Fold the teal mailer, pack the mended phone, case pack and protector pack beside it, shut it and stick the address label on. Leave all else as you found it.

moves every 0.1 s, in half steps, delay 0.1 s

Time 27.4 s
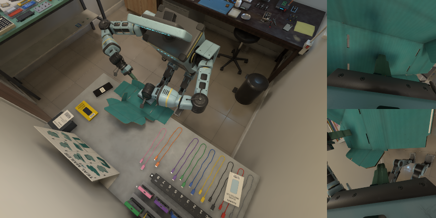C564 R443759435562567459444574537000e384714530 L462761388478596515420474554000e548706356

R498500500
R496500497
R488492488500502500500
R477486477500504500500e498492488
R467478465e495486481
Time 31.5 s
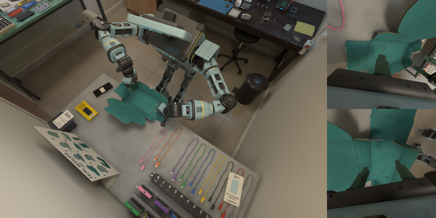C564 R445736399508598480528517595075e398678475 L486746358450579535435439545000e588710357

R509532495520532505500 L490544414512500518500
R504536499520530503500 L474546440510500516500
R502542502518528503500 L456544471506500513500
R499552504514522502500e514514476 L447532506503500508500
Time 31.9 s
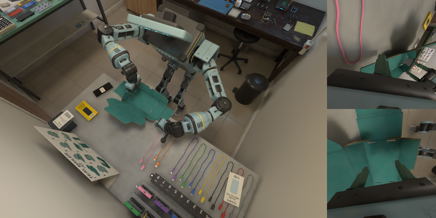C564 R447743398502600493549505587075e404678466 L482755343441569542443427539000e584717357

R497564504510516501500e509520479 L450520525
R500566502506508501500 L471510522500500500500
R500564500 L491504509
R500552500
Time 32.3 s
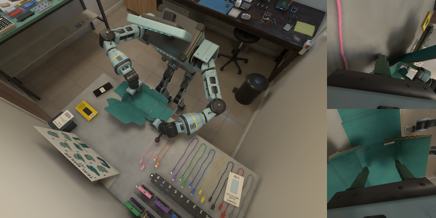C564 R447757398500600500558500582075e406683461 L474759346439567543445426538000e577720356

R500538500498500500500 L500500500
R500520500
hold
hold
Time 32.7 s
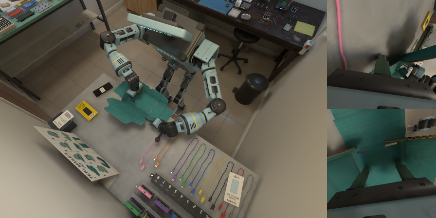C564 R447761398500600499557500582075e406686460 L474759346439567543445426538000e577720356

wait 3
L499502496
hold
hold
L498500498
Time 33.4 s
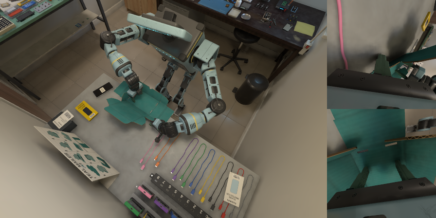C564 R447761398500600500557500582075e406686460 L474759346439567543445426538000e577721356

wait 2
L506502517
L513498534
L523484538
L525468540
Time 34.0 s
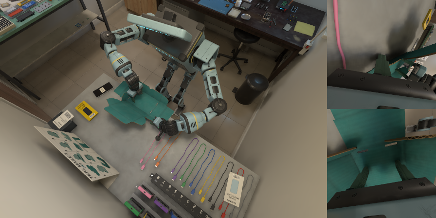C564 R447761398500600500557500582075e406686460 L475759350439567543445426538000e580720357

L513460552
L495460564
L470474568
L450490564e467492491
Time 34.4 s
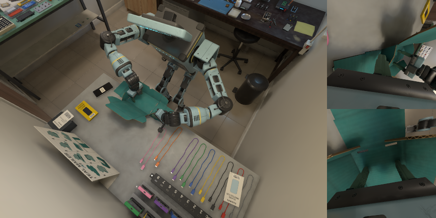C564 R447761398500600500557500582075e406686460 L478751361439567542445426538000e586717357

L439510548e451496489
L440522526e447510492
L450526509e454514495
L466520499
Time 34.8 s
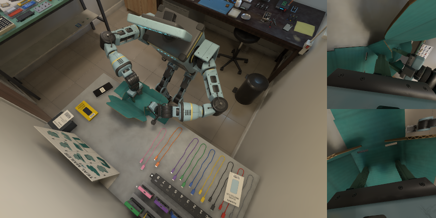C564 R447761398500600500557500582075e406686460 L467752372440567543445426538000e577717356

L479514495
L493506495
L518490499
L545474496
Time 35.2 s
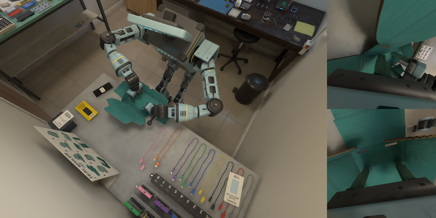C564 R447761398500600500557500582075e406686460 L462755372439567543445426538000e572719355

L559474482
L562480475
L570482492
L580482518
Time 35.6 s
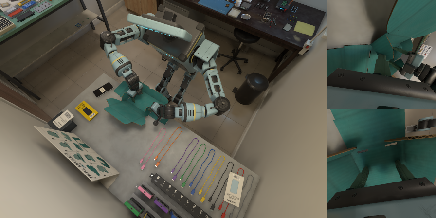C564 R447761398500600500557500582075e406686460 L473749369439567543445426538000e583716357

L579482540
L573484553
L568486562e574480533
L563488566e568476534
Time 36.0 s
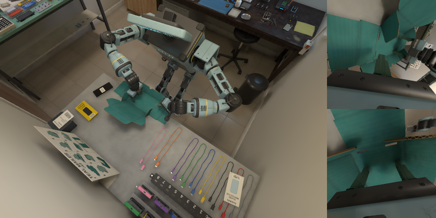C564 R447761398500600500557500582075e406686460 L490745376439567542445426538000e601714362

L559498569
L553512568
L533538551
L512564532
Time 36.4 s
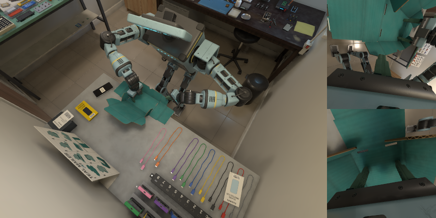C564 R447761398500600500557500582075e406686460 L504745391439567542445426538000e615710370

L496570514
L490558499
L489530476
L490502456
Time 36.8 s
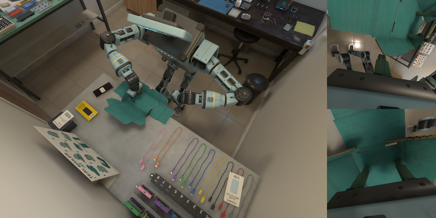C564 R447761398500600500557500582075e406686460 L504758396439567543445426538000e615713371

L485480449
L473470452
L451466461e456500471
L431468474e435500462
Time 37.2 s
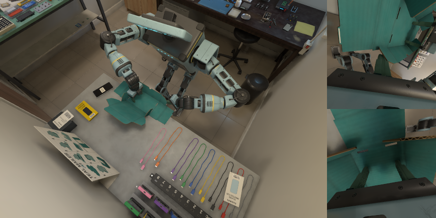C564 R447761398500600500557500582075e406686460 L501755386439567543445426538000e611714368

L422480497e425506463
L421494519e422510467
L434508537e437508475
L453520546
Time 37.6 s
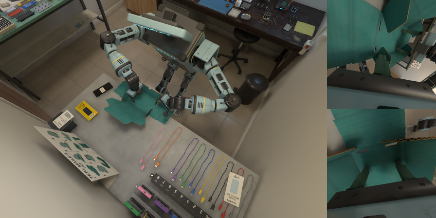C564 R447761398500600500558500582075e406686460 L485751385440567543445426538000e596715360

L474522543
L489520533
L497514520
L501506506
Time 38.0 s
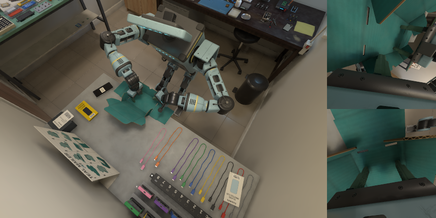C564 R447761398500600500558500582075e406686460 L479754394439567543445426538000e588717358

L505490479
L515476452
L532476444
L543484454
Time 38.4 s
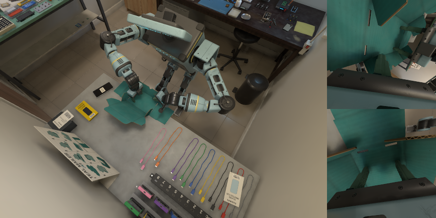C564 R447761398500600500558500582075e406686460 L480753391439567543445426538000e591716359

L528492474
L509498491
hold
hold
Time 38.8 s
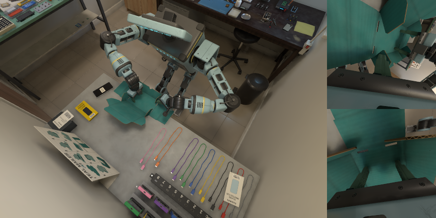C564 R447761398500600500558500582075e406686460 L486750385439567543445426538000e597715361

R500474500500500500525
R500428502498500498500 L503500492498500500500
R491398507492500489500e479452546 L533492466490494499500
R480404515486500482500 L565486439482486499500
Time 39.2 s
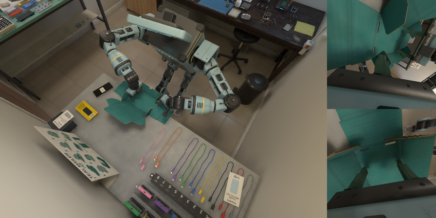C564 R447754398501600500558500582090e406683461 L486750384439567543445426538000e597715361

R464432527485500480500 L586502434478482499500
R449464535487500480500 L591524442474482498500
R449484533490500484500 L586532452474482498500
R462492527492500489500 L577530458478484499500
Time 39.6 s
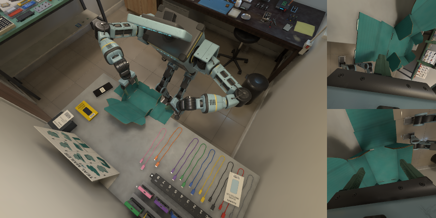C564 R440739404515598489558500582100e396680477 L503751371436573524439433543000e615710370

R482496514 L563524467486490498500
L546518476492494499500
L524510487
R500502500
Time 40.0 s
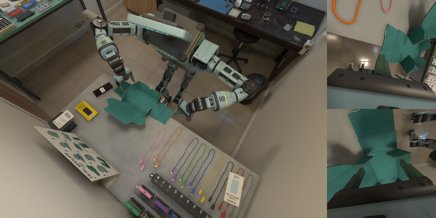C564 R435738407520597485558500582100e392682485 L517756363435575509435438545000e627707381

hold
hold
hold
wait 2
L500500502
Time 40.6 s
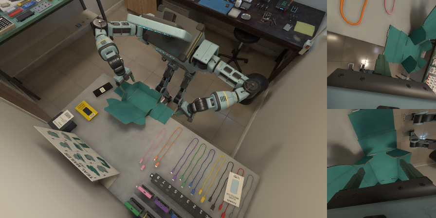C564 R434738407520597486558500582100e392682485 L518756363435575509435439545000e627706381

hold
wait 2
R494520497500500500503
R491538495
R492538497
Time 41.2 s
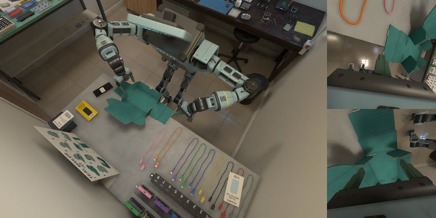C564 R434739407520597486558500582102e391683485 L518756363435575509435439545000e627706381

R498528498500500500484
R508522499
R515524496504500499473
R517524492e506500485
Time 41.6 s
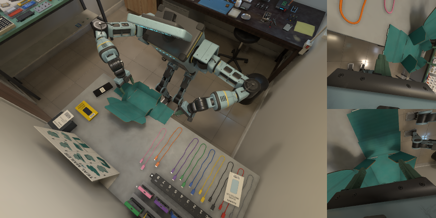C564 R434744406519597484558502582087e391685484 L518756364435575509435439545000e627706381

R517522492502500498488 L498508498
R515526494504500499500 L496540501
R513524494504500499490 L492572503
R511526495 L492568503
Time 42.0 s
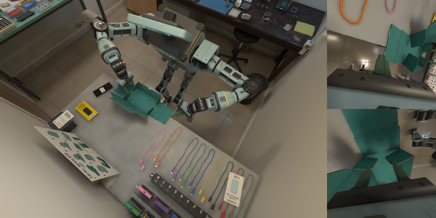C564 R437745405519597484558502581060e392685481 L518760364435575509435439545000e627707381

R508522497 L491548505
R504522501 L478522513
L467502521
L471478518
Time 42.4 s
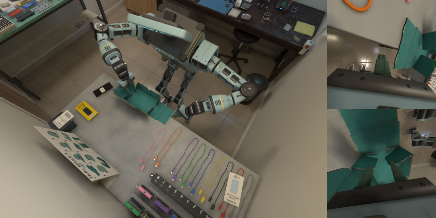C564 R439746404520597484558501581049e393685480 L515771366435575509435438545000e624710378

L482458510
L487430508
L482408512
L473406516e484484484
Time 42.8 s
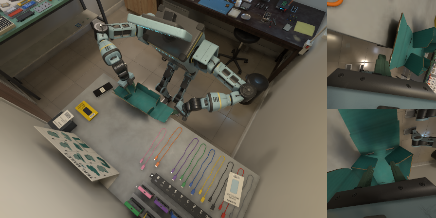C564 R439746404520597484558501581049e393685480 L511762369435575509435439545000e622710376

L462414523
L453428530
L455452530
L491506505
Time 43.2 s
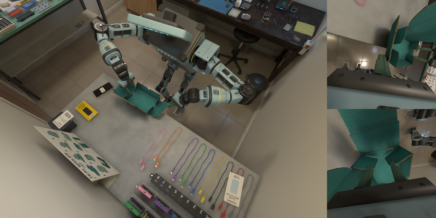C564 R439746404520597484558501581049e393685480 L503743374435576508435439545000e616708371

L528556474
L537582455
L524580447
L493550438
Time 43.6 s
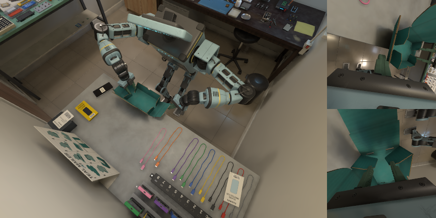C564 R440746404520597484558501581049e393685480 L506751370435575509435439545000e619709373

L468520431
L451502430e447506462
L450496438e445502464
L469494461e465502479
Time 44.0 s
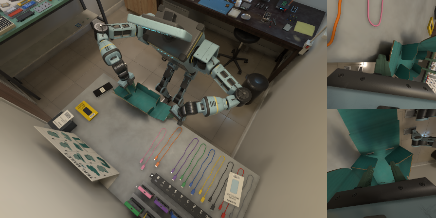C564 R440746404520597484558501581049e393685480 L501758356435575509435438545000e612712368

L490500486e491506495
hold
hold
hold
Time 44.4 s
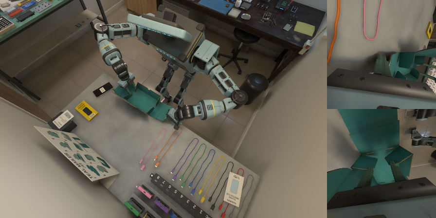C564 R440746404520597484558501581049e393686480 L497757352435575509435439545000e608712366

hold
hold
L498500498
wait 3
L491466505499498504500
L484434510497496508500
